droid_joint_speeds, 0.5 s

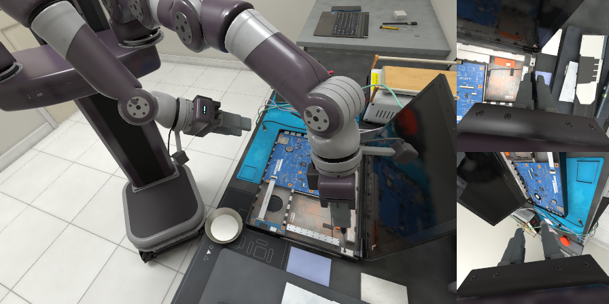R joints -44 55 17 75 122 38 154, 433 326 935, 14 86 -49, -60 -32 -73, 32. L joints 19 86 -5 29 0 51 -152, 685 410 876, 31 10 -94, 71 -69 16, 11. Torso joints 728. Camera 811 177 1291, -66 19 -73, 38 92 -10

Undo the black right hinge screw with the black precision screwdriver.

[0.00, 0.01, -0.01, -0.01, -0.01, 0.00, 0.01, 0.66, 0.01, 0.33, -0.23, -0.30, 0.01, 0.19, 0.38, 1.00, 0.000]
